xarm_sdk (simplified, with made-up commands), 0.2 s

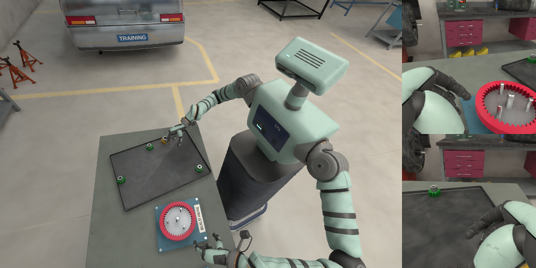R 437 -239 87, 37 58 -72, 85 -53 0, 27, tips 13 12 104, 13 66 105, 5 37 63. L 505 229 149, -9 -70 -71, -99 12 0, 40, tips 12 -3 104, 13 -75 106, 5 -36 62. Base. Camera 626 300 878, -34 -53 -77, -89 46 8
right.set_servo_cartesian([437.2, -239.1, 86.9, 179.7, -43.7, 58.2])
right.set_gripper_position(280)
right.move_thumb(12.7, 12.4, 104.4)
right.move_index(12.8, 66.2, 105.4)
right.move_middle(5.0, 36.9, 62.6)
left.set_servo_cartesian([505.4, 229.3, 149.2, 179.9, -44.9, -97.1])
left.set_gripper_position(421)
left.move_thumb(12.2, -3.2, 104.2)
left.move_index(12.8, -75.3, 105.7)
left.move_middle(5.3, -36.2, 62.1)
base.move(0.0, 0.0, 0.0)

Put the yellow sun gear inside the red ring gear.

right.set_servo_cartesian([429.3, -286.0, 80.2, 180.0, -44.3, 52.6])
right.set_gripper_position(283)
right.move_thumb(12.8, 12.6, 104.4)
right.move_index(12.8, 66.7, 105.3)
right.move_middle(5.6, 36.8, 63.3)
left.set_servo_cartesian([505.4, 229.6, 149.0, 180.0, -44.9, -97.1])
left.set_gripper_position(422)
left.move_thumb(12.5, -3.7, 104.2)
left.move_index(12.1, -75.8, 105.5)
left.move_middle(5.3, -36.2, 62.2)
base.move(0.2, 0.2, 0.0)
